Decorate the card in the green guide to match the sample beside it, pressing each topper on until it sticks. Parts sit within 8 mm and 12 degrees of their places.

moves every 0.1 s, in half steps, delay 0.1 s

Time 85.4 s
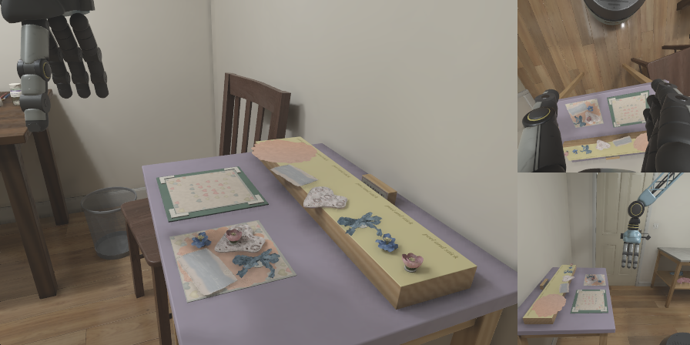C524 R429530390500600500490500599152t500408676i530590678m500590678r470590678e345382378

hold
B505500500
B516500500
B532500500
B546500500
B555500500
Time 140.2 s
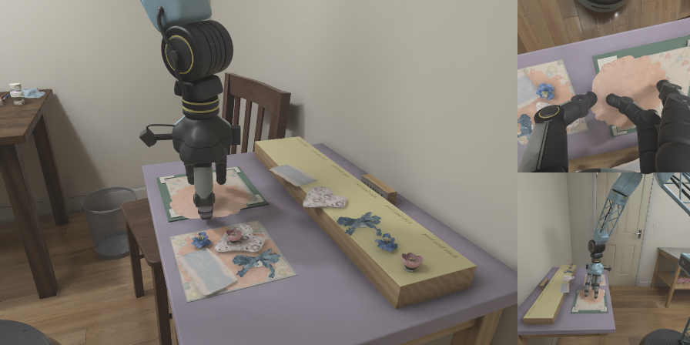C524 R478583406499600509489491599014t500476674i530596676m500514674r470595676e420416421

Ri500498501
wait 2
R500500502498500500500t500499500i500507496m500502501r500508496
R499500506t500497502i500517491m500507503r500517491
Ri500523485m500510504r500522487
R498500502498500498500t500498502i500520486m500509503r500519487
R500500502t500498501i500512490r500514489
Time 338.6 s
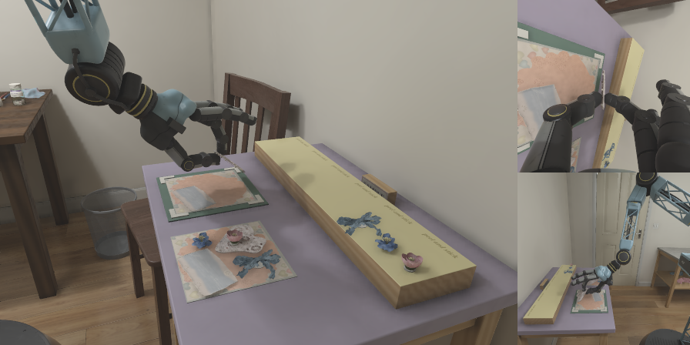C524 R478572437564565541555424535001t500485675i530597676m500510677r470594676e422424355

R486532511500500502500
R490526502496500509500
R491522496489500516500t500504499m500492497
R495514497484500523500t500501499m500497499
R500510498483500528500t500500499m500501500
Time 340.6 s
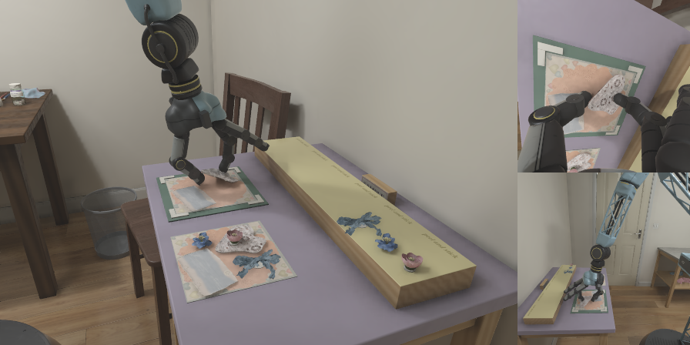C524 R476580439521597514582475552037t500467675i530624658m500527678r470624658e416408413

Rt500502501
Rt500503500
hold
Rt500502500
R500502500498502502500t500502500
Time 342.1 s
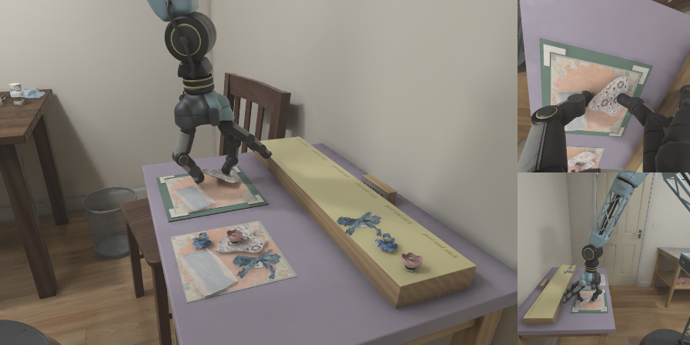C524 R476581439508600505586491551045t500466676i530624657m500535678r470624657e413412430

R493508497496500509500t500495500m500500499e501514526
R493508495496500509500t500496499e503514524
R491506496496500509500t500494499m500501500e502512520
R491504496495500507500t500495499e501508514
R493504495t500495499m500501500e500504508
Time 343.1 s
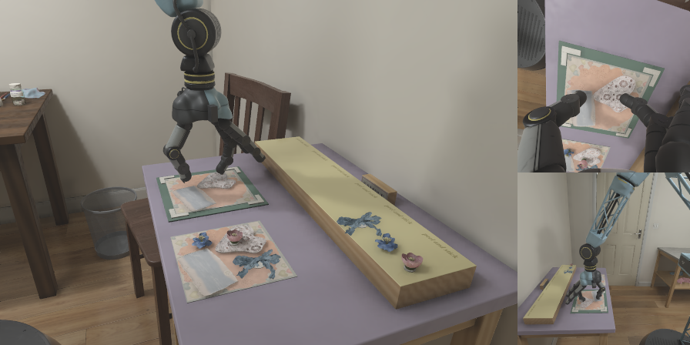C524 R472579437499600499585502553058t500458676i530624657m500539678r470624657e411412436

R491506496498498502500
R496502499
R498500500
hold
hold
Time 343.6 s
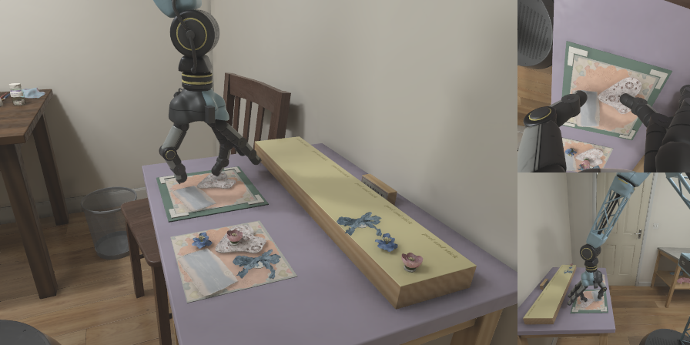C524 R471580436498600499585503553058t500458676i530624657m500539678r470624657e411412436

R497496474500500502500
R492494449498500502500
R492504436498500502500
R494514446
R496518468
R498514488
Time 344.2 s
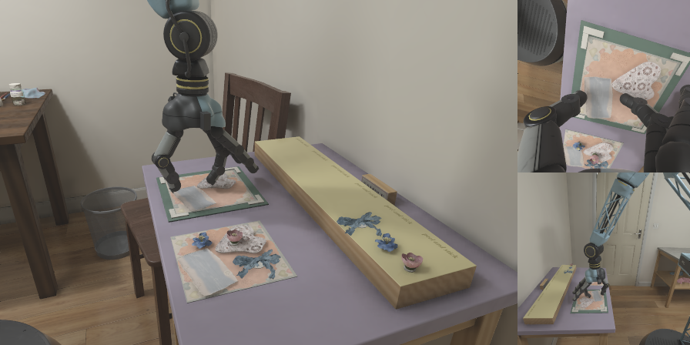C524 R469581424496600498584504553058t500458676i530624657m500539678r470624657e414412429

R500508502
R501504506
R501500506
R501500506
R502500508
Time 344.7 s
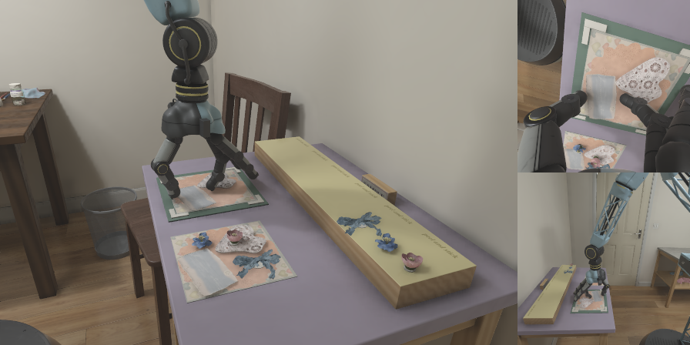C524 R469583424496600498584504553057t500458676i530624657m500539678r470624657e415413429

R502500510
R500500510m500503501
R500502510
R500502510m500506502
Rm500504501
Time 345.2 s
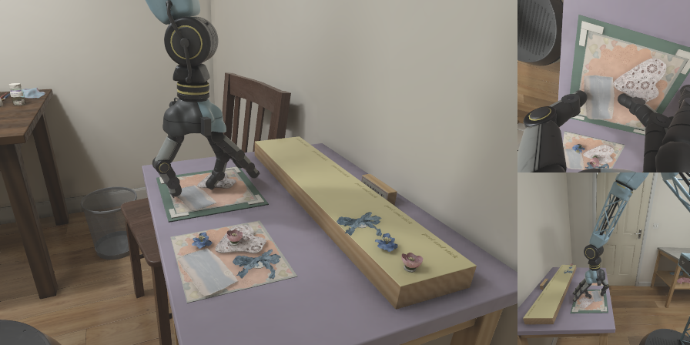C524 R469583426496600498585504553057t500458676i530624657m500539678r470624657e414413431

R500496498m500501500
R500494492
R501488494
R500486502
R500486522
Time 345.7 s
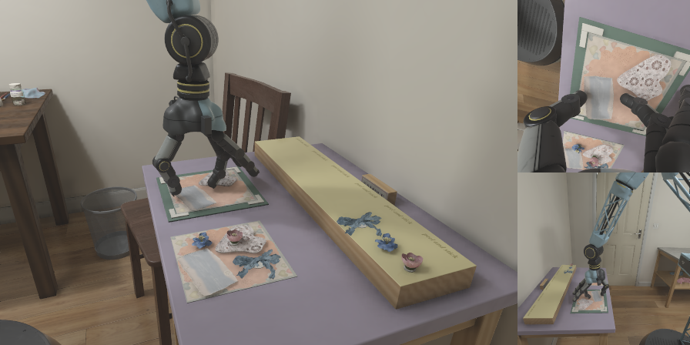C524 R470581426496600498584504553058t500458676i530624657m500540678r470624657e413411430

R502490540
R501498549502500498500
R502504542
R501504524
hold
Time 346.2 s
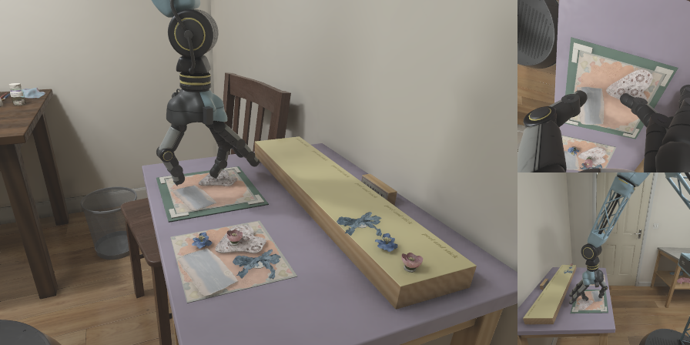C524 R470580436497600499584503553058t500458676i530624657m500540678r470624657e411412435

hold
R500500498
hold
hold
hold
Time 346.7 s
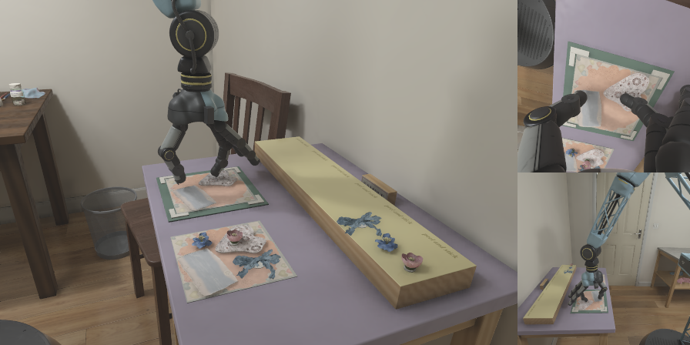C524 R470580436497600499585503553058t500458676i530624657m500540678r470624657e411412435

R500496512e493502516
R499494527
R498494541
R499496545498500502500
R499500547
R501504549
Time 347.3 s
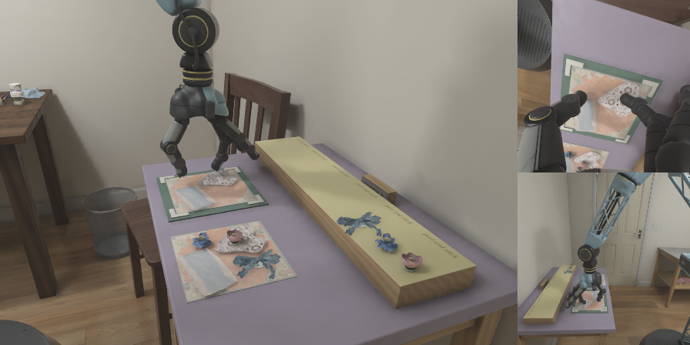C524 R470579444496600498584504553058t500458676i530624657m500540678r470624657e409413442

R500510541
R499512529500500500500
R501514516
R501512504
R501508496
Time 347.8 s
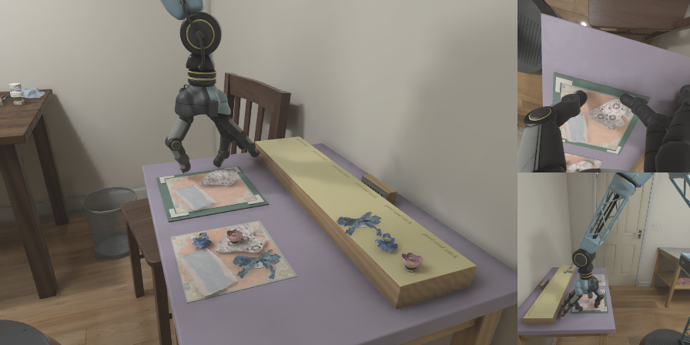C524 R470582453496600498584505553058t500458676i530624657m500540678r470624657e409416447

R501504494
R499500494
R499500494
R501500494
R501500494
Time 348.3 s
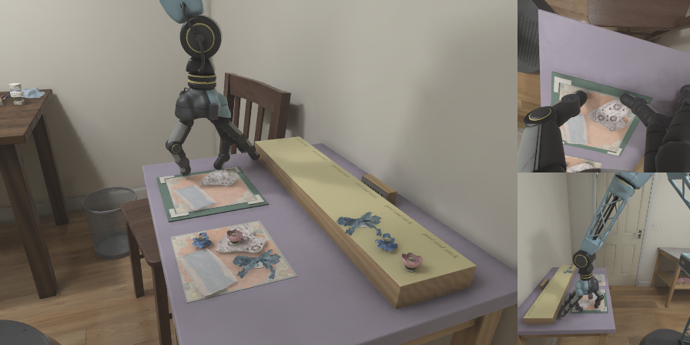C524 R470583451496600498584505553058t500458676i530624657m500540678r470624657e410416446

R501500496
R501498496
hold
R500500498
hold
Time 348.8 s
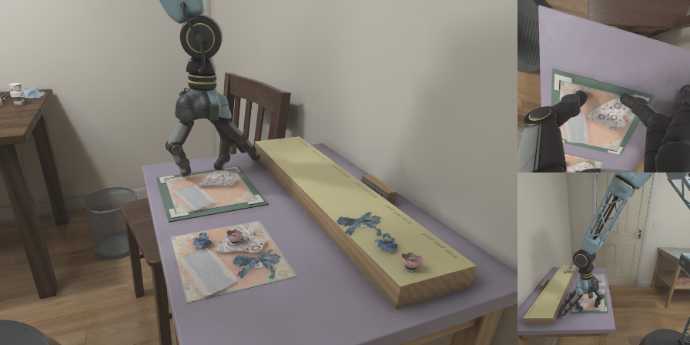C524 R470583450496600498584505553058t500458676i530624657m500540678r470624657e410416445

hold
hold
R500500498
R499500496
R501500494
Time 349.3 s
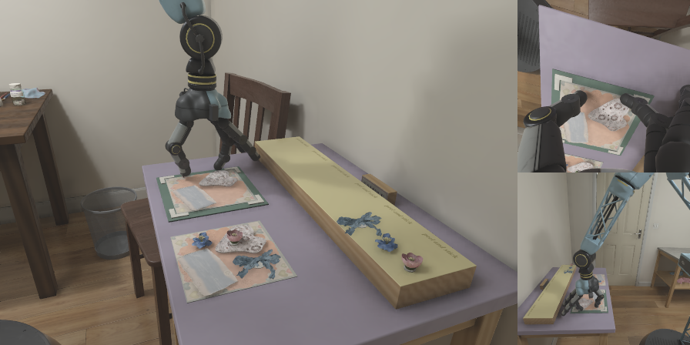C524 R470583450496600498584505553058t500458676i530624657m500540678r470624657e410416445

hold
hold
R500498500
R498496500
R498492502
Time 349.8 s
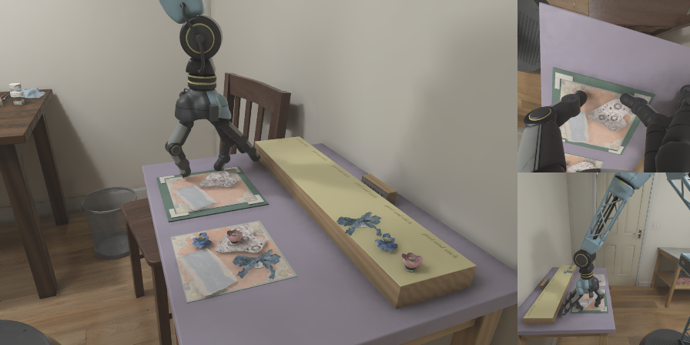C524 R470582449496600498584505553058t500458676i530624657m500540678r470624657e410416444

R499488504
R500486500
R500486482
R501490465
R503494453
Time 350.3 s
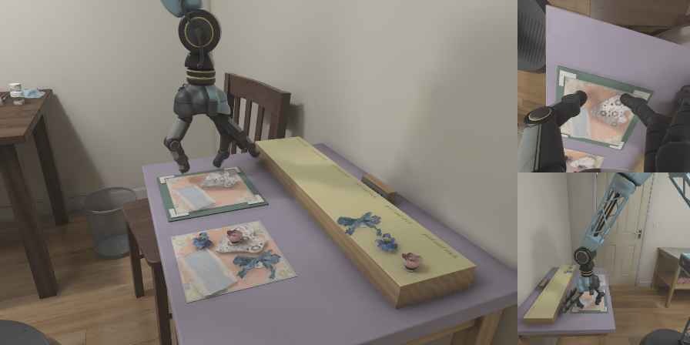C524 R470579446496600498584505553058t500458676i530624657m500540678r470624657e409413442

R503500451502500498500
R501504455
R501506463
R500504480
hold
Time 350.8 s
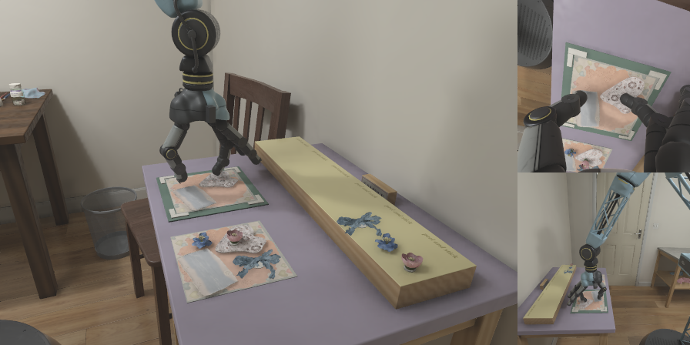C524 R471580436497600499584503553058t500458676i530624657m500540678r470624657e411412435

hold
hold
hold
R500506500
R502510498
R502512498
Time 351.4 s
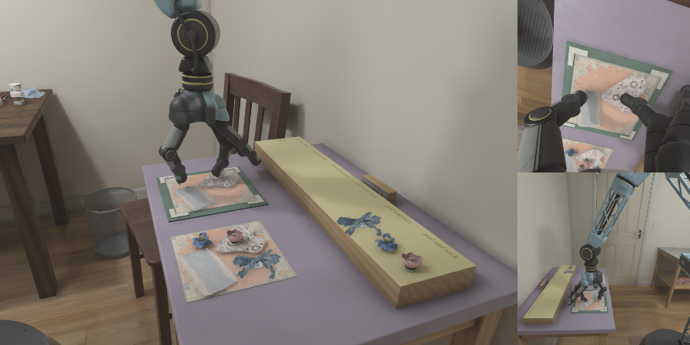C524 R470581436497600499584503553058t500458676i530624657m500540678r470624657e412413435

R502510500
R500512500
R500516500
R498518498
R496520499
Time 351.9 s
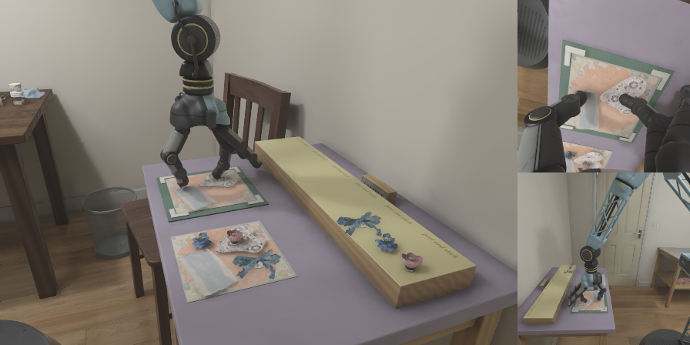C524 R471582436498600499585502553056t500458676i530624657m500537676r470624657e413414435

Rm500503503
Rm500504504
hold
Rm500505505
R497514496t500502500m500502503
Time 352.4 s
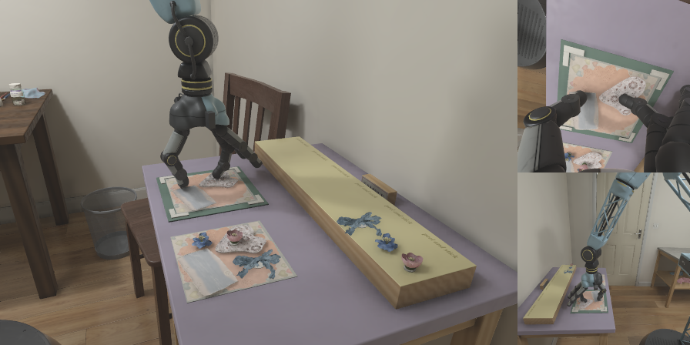C524 R471582436500600500585500553056t500458676i530624657m500537676r470624657e413413434

R501500494t500505500m500498502e501506514
R508482486m500496501e494496509
R527460472t500505500e493488495
R545444457t500505500m500495500e494482479
R560446442500504500500t500505500m500495500
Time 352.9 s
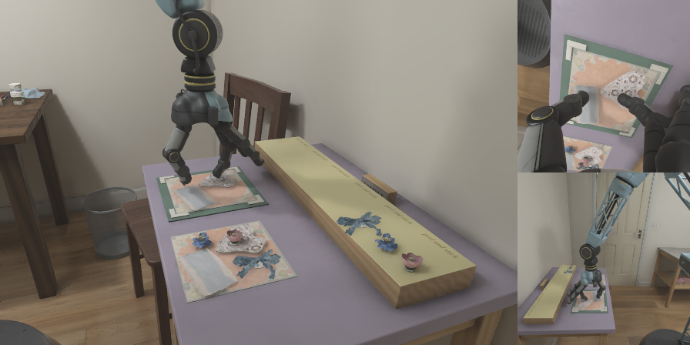C524 R475577432498600499585503553048t500463676i530624657m500534678r470624657e412411432

R567458436500510500500t500502500m500498500
R572466431500514500500t500505499i500498502m500494499r500498502
R572472431502516498500t500501500i500501500m500499500r500501500
R574476429502518498500t500504499i500499501m500495499r500499501
R573478427502518498500t500501500i500501499m500501500r500501499
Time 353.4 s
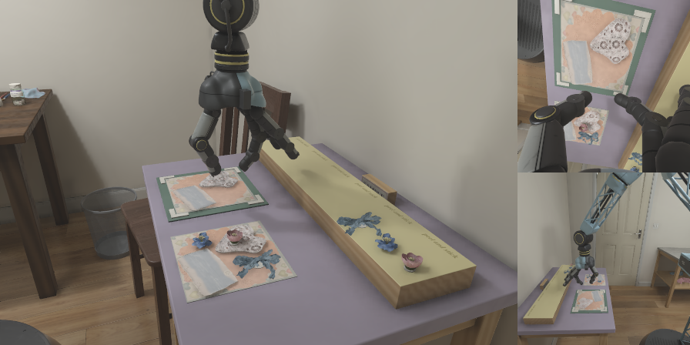C524 R493566415498600500590502544038t500468676i530624657m500529678r470625657e417412422

R576484428500518498500
R576486428499518496500r500504496
R576488428501518496500r500504496e533536471
R575490426501518496500
R576494428502518498500
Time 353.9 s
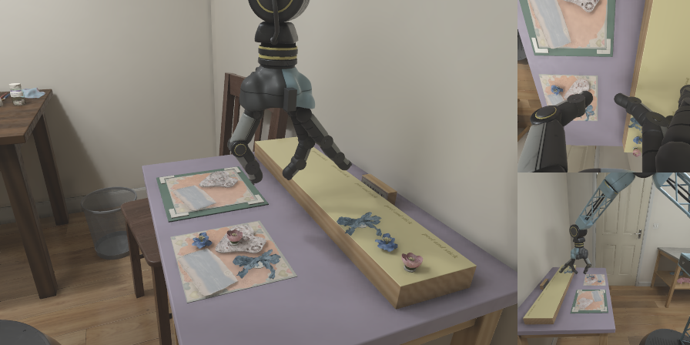C524 R513562396500600501596500529037t500468676i530625657m500529678r470622659e426421414

R575494426500518498500r500504496
R575496426499518496500
R576498428499518496500
R576502428501518496500
R575506426501518496500
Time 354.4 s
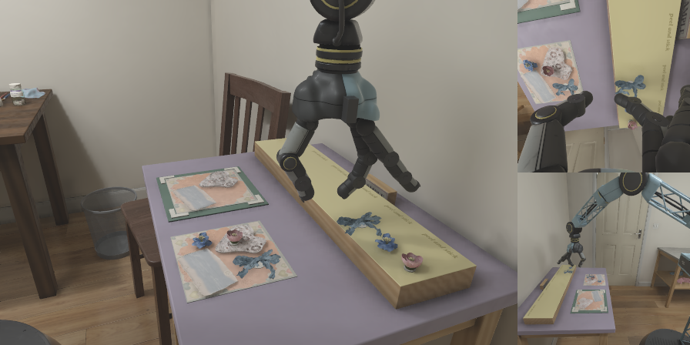C524 R533561377501600501599499513037t500468676i530625657m500529678r470622659e436436402

R575508426499518496500
R574512431499516496500
R565518438499514496500
R555522447499512496500
R538524464
